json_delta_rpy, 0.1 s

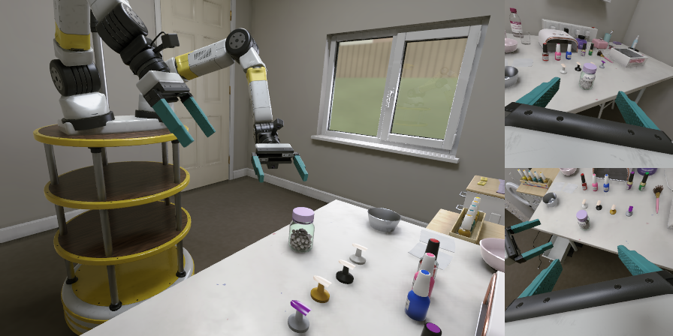R 737 -107 238, 53 32 -79, 52 -85 0, 110. L 798 122 113, 77 -56 -29, -59 -81 0, 110. Camera 1224 -448 337, -66 70 -28, 72 70 4

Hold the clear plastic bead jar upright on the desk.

{"right": {"position": {"x": 7.5, "y": 11.1, "z": -6.5}, "rotation": {"roll": -1.1, "pitch": 1.4, "yaw": 0.2}}, "left": {"position": {"x": 12.8, "y": -8.9, "z": -11.7}, "rotation": {"roll": 0.5, "pitch": 0.2, "yaw": -0.6}}}
